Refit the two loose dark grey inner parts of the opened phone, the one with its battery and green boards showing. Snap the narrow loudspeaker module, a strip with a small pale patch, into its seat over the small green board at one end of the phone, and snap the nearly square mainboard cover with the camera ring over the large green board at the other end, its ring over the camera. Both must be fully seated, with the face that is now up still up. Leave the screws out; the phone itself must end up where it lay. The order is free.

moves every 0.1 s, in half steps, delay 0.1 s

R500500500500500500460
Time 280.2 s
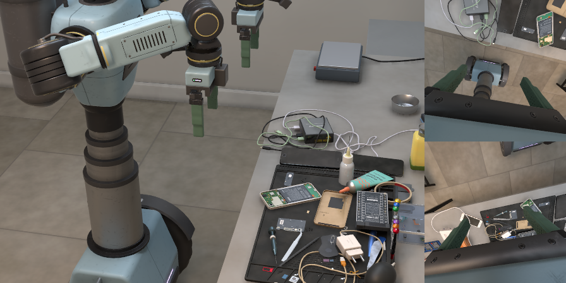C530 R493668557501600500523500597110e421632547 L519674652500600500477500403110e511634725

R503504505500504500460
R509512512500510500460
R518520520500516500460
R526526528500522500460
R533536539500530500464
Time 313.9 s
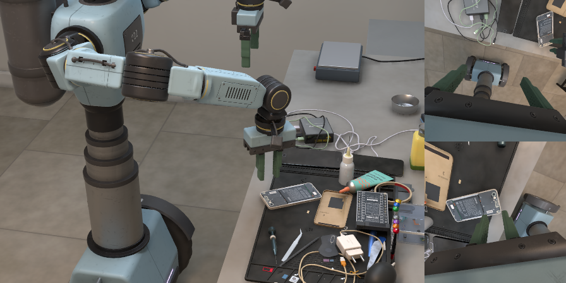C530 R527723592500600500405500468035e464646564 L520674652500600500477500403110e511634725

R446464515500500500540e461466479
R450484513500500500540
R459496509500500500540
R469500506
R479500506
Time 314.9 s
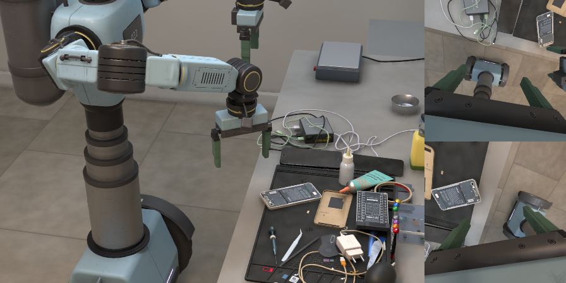C530 R512716596500600500405500469109e452639557 L519674652500600500477500403110e511634725

hold
hold
hold
hold
hold
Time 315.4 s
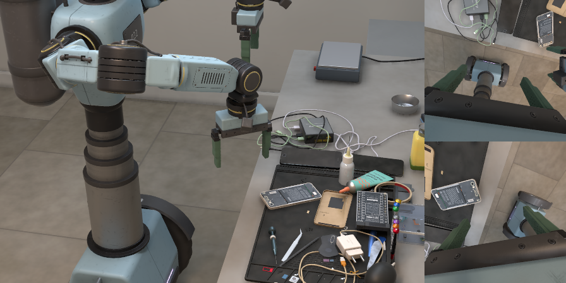C530 R513716596500600500405500468109e453639557 L519674652500600500477500403110e511634725

done
